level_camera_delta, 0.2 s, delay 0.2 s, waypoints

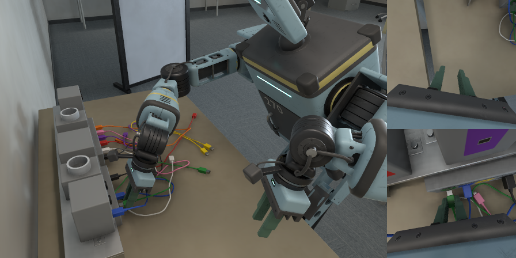R -188 634 624, -38 91 -16, -39 0 92, 16. L 136 484 414, -29 96 -1, -7 -1 100, 32. Base. Camera 680, 0 53 85, 100 0 0

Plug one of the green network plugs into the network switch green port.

R492501497499499500492 L499500500 B500500500
